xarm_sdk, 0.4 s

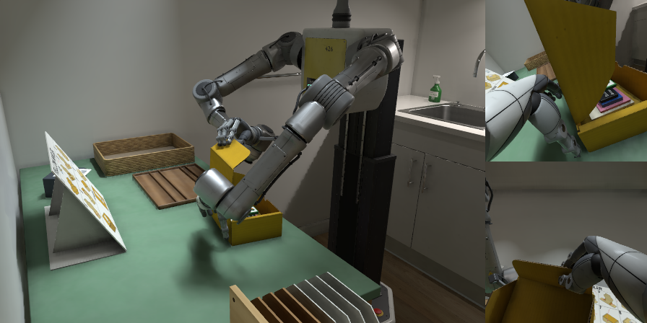R 545 87 1052, 76 57 -32, 43 -6 90, 1, tips 17 40 134, 25 58 137, 6 57 136, -12 55 132. L 624 182 851, -27 -14 -95, 7 98 -16, 104, tips 9 10 133, 25 -113 135, 7 -112 135, -12 -113 131. Base. Camera 1070 1127 1396, -46 -83 -33, -88 48 0
right.set_servo_cartesian([544.9, 86.7, 1052.2, 109.8, -16.9, 120.7])
right.set_gripper_position(6)
right.move_thumb(16.9, 40.4, 133.7)
right.move_index(25.0, 58.0, 136.6)
right.move_middle(6.5, 56.8, 135.5)
right.move_ring(-11.8, 55.5, 132.0)
left.set_servo_cartesian([624.4, 182.2, 851.0, -170.3, -15.0, 173.2])
left.set_gripper_position(850)
left.move_thumb(8.7, 10.4, 132.8)
left.move_index(25.1, -112.9, 134.7)
left.move_middle(6.9, -112.2, 135.1)
left.move_ring(-11.5, -113.5, 131.5)
base.move(0.0, 0.0, 0.0)

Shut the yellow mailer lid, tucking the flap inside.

right.set_servo_cartesian([545.1, 86.8, 1052.1, 109.9, -16.9, 120.6])
right.set_gripper_position(170)
right.move_thumb(14.9, 30.7, 134.0)
right.move_index(24.6, 70.8, 135.3)
right.move_middle(6.7, 68.8, 135.2)
right.move_ring(-10.8, 65.6, 131.0)
left.set_servo_cartesian([624.2, 182.1, 851.0, -170.3, -15.0, 173.2])
left.move_thumb(8.5, 10.1, 132.7)
left.move_index(25.2, -113.1, 134.8)
left.move_middle(6.9, -112.3, 135.1)
left.move_ring(-11.6, -113.6, 131.5)
base.move(0.0, -0.1, 0.0)
